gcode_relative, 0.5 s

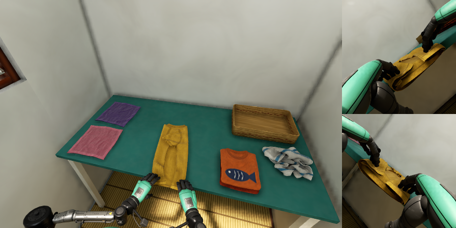R 592 -37 783, 57 34 -75, 65 37 67, 82, tips 15 -2 124, 21 95 125, 4 96 125, -13 96 121, -28 96 106. L 585 107 784, 66 -16 -74, -71 18 -68, 83, tips 15 3 124, 21 -96 126, 4 -95 125, -13 -96 122, -28 -95 107. Base. Camera 172 -152 1651, 74 26 -62, 30 -95 -4

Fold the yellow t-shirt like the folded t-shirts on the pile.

T1 G91 G1 X9.5 Y5.8 Z-1.3 A6.1 B-10.1 C-0.6 S60.5
T1 M100 (thumb) 0.5 9.2 -0.7
T1 M100 (index) 0.0 -6.1 -0.1
T1 M100 (middle) -0.7 -4.8 -0.4
T1 M100 (ring) 0.1 -6.6 0.9
T1 M100 (little) -0.4 -6.3 2.1
T2 G91 G1 X9.6 Y-2.8 Z-2.4 A-3.0 B-11.3 C0.2 S67.3
T2 M100 (thumb) -0.4 -6.5 -0.4
T2 M100 (index) 0.0 6.7 -0.3
T2 M100 (middle) -0.3 5.9 0.1
T2 M100 (ring) 0.0 6.1 -0.1
T2 M100 (little) 0.0 5.4 1.8
